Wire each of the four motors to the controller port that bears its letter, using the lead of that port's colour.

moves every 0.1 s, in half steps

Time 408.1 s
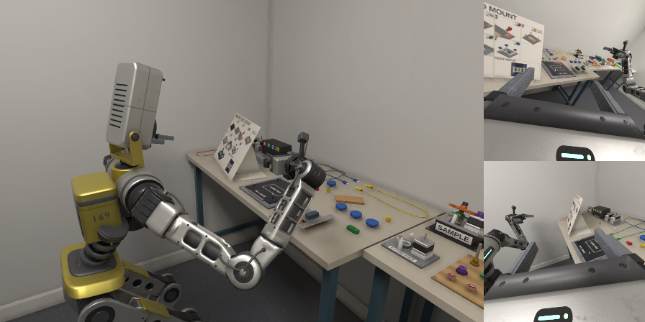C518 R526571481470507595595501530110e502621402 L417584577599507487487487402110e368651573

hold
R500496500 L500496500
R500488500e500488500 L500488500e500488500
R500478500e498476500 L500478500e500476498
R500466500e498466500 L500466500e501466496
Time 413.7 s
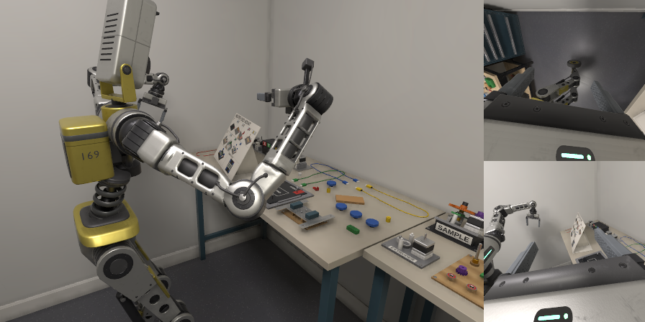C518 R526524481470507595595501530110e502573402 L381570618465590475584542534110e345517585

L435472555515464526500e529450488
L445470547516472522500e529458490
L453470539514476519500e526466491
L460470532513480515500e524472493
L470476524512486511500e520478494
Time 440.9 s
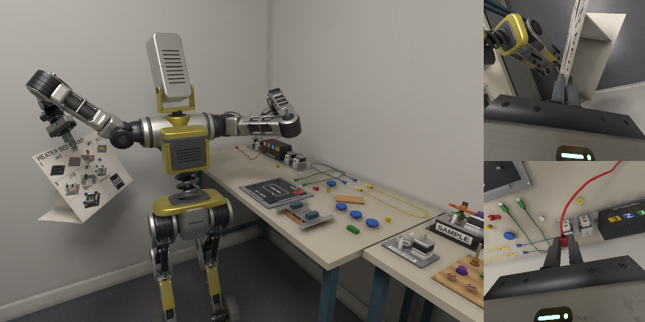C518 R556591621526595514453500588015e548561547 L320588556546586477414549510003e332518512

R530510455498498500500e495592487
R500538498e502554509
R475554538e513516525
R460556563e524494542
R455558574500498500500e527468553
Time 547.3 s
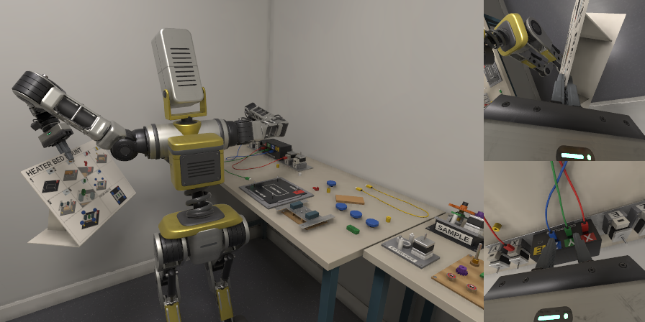C518 R530613677531593521457494590034e544575603 L337588518546586477414549511003e349518473

R483470418509528516500
R484486415508532518500
R483494410506534518500
R482496406503534515500
R480498404501536513500
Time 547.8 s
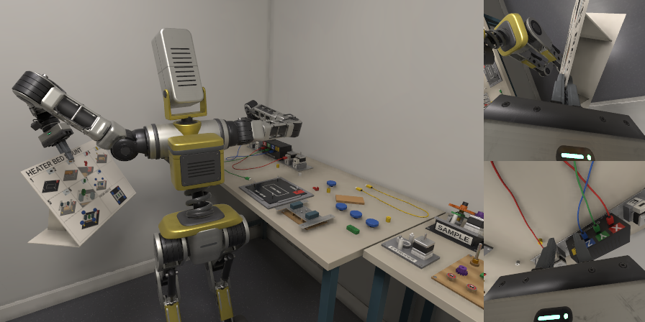C518 R525610653524595519486484598034e557573590 L337588518546586477414549511003e349518473

R479500401499536512500
R477502401499536512500
R477504401497538512500
R474506402495538511500
R474506404494538509500
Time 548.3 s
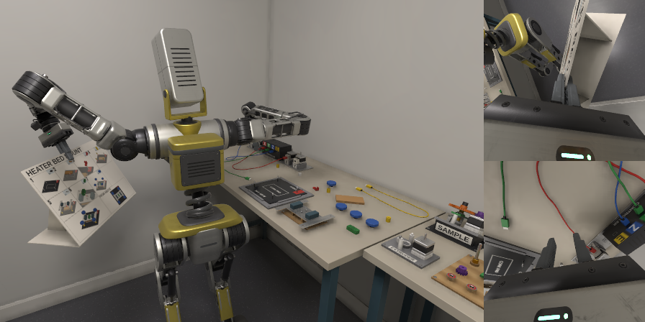C518 R519610627519597511521484597034e565568579 L337588518546586477414549511003e349518473

R474510404494538507500
R473514408493538505500
R470518414487536503500
R468526421484536500500
R466538429482534498500
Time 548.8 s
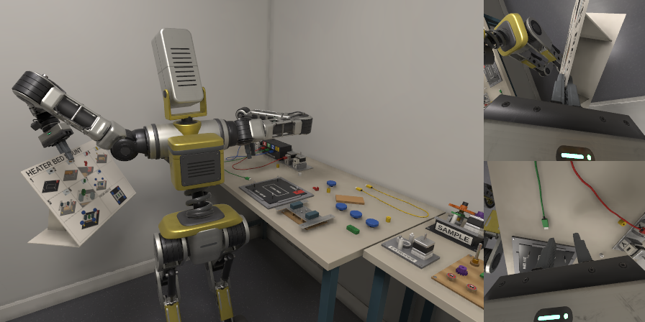C518 R511615604519598496552494585034e567566576 L337588518546586477414549511003e349518473

R468546440482530496500
R475552456486522497500
R483552474490514498500
R492542488
R497526495498502500500
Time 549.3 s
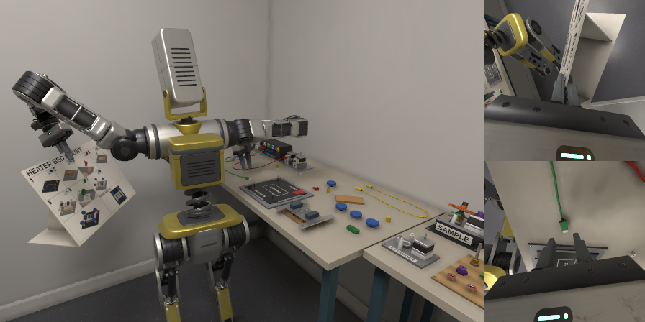C518 R506627596520597484564500577034e564571581 L337588518546586477414549511003e349518473

R500512498
hold
hold
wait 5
R502500500
hold
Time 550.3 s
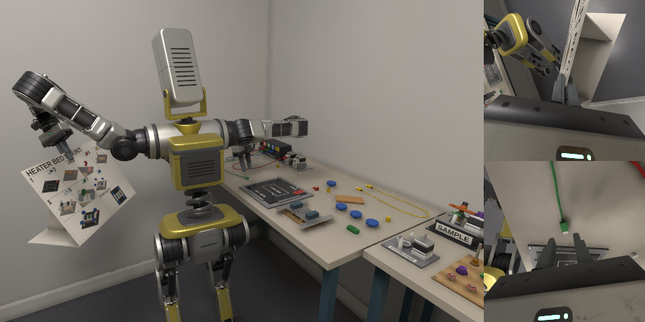C518 R506628596520597484564500577034e564571581 L337588518546586477414549511003e349518473

hold
R500514502500500500494
R499530504500502500500
R499538504
R500538502
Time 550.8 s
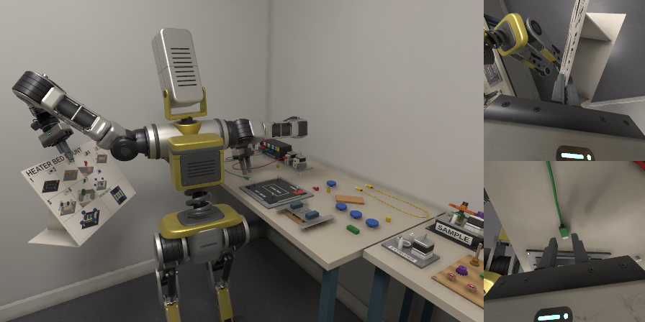C518 R506633596520597484565500576028e563573582 L337588518546586477414549511003e349518473

R500532500
R500524502
R500516500
R500508500
hold
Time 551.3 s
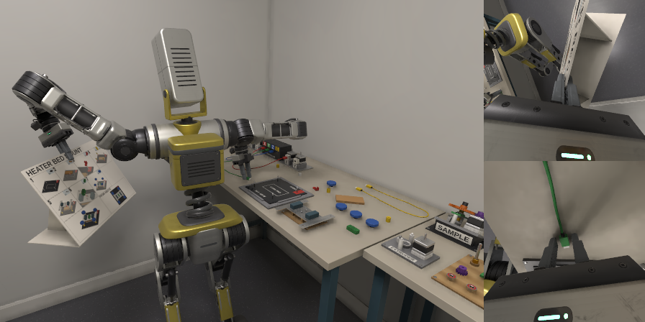C518 R506639597520597484564500576028e563574582 L337588518546586477414549511003e349518473

hold
R500500500500502500472
hold
R500500500500500500500
hold
hold
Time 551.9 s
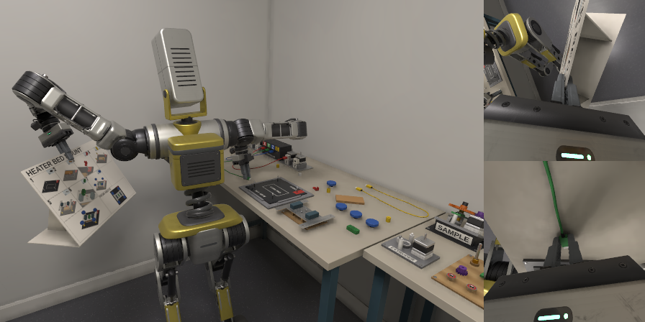C518 R506639597519597483565500576015e563574583 L337588518546586477414549511003e349518473

hold
R500482502
R501462504500498500500
R507444506500492500500
R515434507500486502500
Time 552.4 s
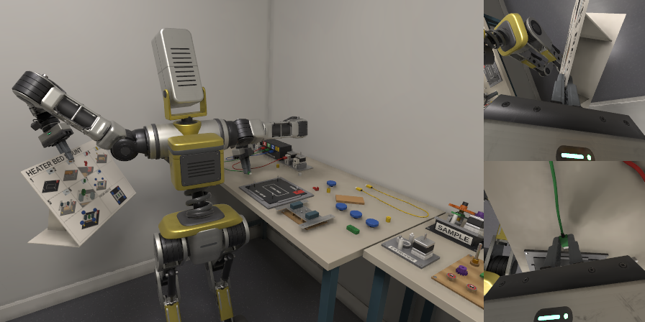C518 R507630598520597484562500579015e563572582 L337588518546586477414549511003e349518473

R532436511500476502500
R546446512500466502500
R555462512500462502500
R557476510500462502500
R558482515502462502500e522468437
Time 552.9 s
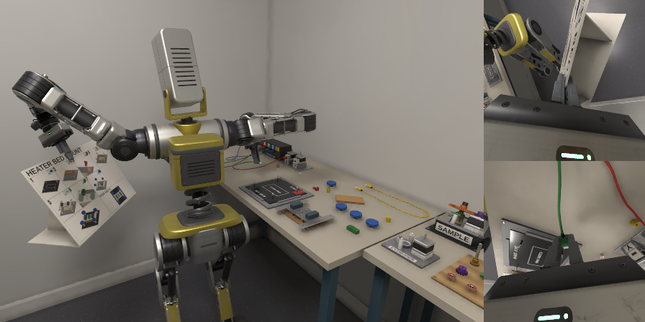C518 R520619601522597491534501594015e569562570 L337588518546586477414549511003e349518473

R559484519502462502500
R558488523502462502500
R560492525500462500500
R561494532500462500500
R558494535502462500500
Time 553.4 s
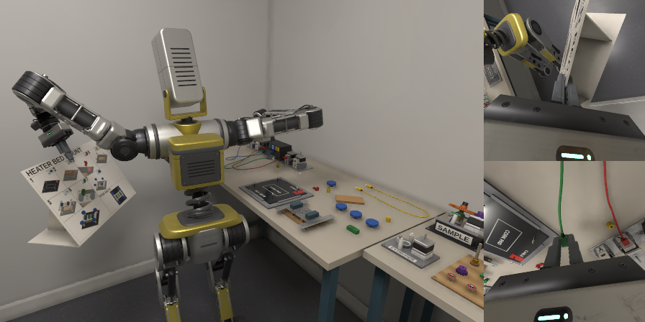C518 R536616608522598500500500600015e572555556 L337588518546586477414549511003e349518473

R555498537502462498500
R552500536502462498500
R549502539500462498500
R546506543500462498500e500502498
R549520548501462496500e501508504
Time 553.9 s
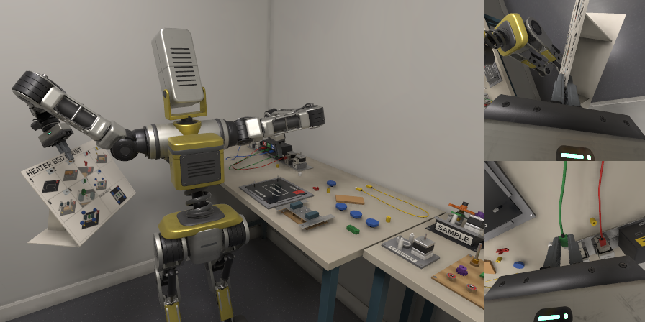C518 R550617618522597509466499594015e572553551 L337588518546586477414549511003e349518473

R552534550501464496500e499506512
R546544541500476498500e499506516
R538546531500486498500e499506516
R526536520e499506514
R516526512e500506508
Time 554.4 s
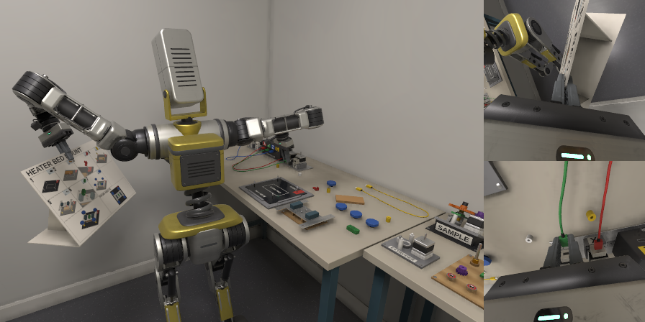C518 R560628627522597512451500587015e572555555 L337588518546586477414549511003e349518473

R507512506
hold
hold
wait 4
R507502497
R513502497
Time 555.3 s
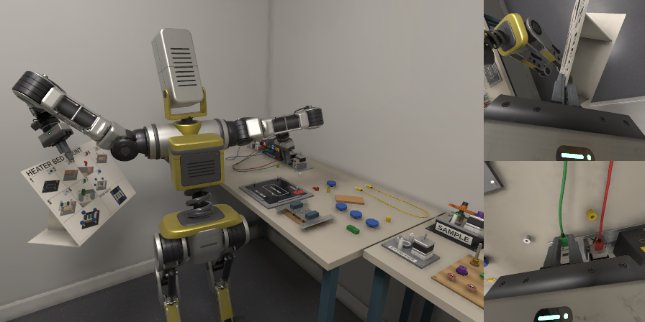C518 R561629627522597512451500587015e572556555 L337588518546586477414549511003e349518473

R516500500
R518500502502500500500
R516500503
R513500505
R511500506
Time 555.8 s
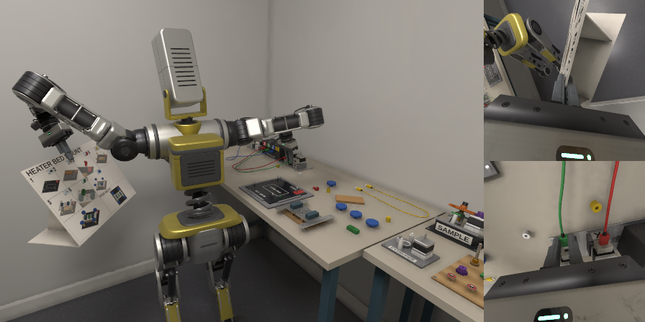C518 R565629628522597513451499587015e572555554 L337588518546586477414549511003e349518473

R509500506
R507500506
R505500503
R509500504
R513498505500502498500
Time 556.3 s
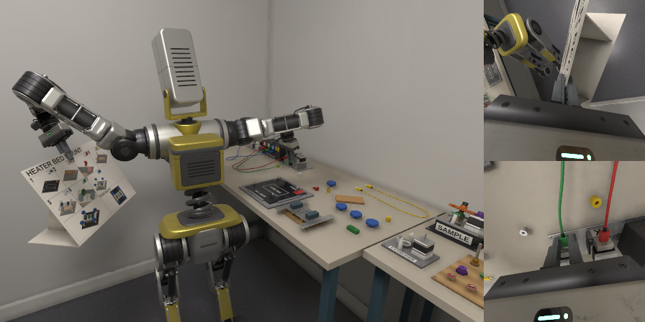C518 R567629629522597513451499587015e572555555 L337588518546586477414549511003e349518473

hold
hold
R511498505
R515498507
R519500508
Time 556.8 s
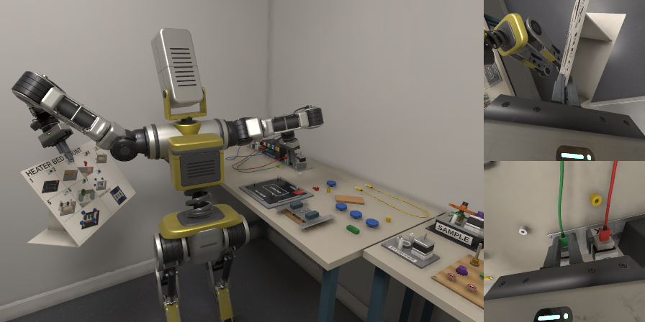C518 R568629629521597512451500587015e572555555 L337588518546586477414549511003e349518473

R518500510
R518500510
R518500510
hold
hold
R509500504
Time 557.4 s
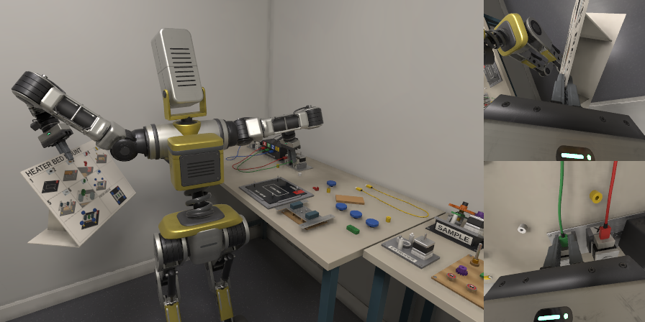C518 R569629630521597512451500587015e572556556 L337588518546586477414549511003e349518473

R503500503503500497500
R500500500502500498500
R498502500
R496502499
hold
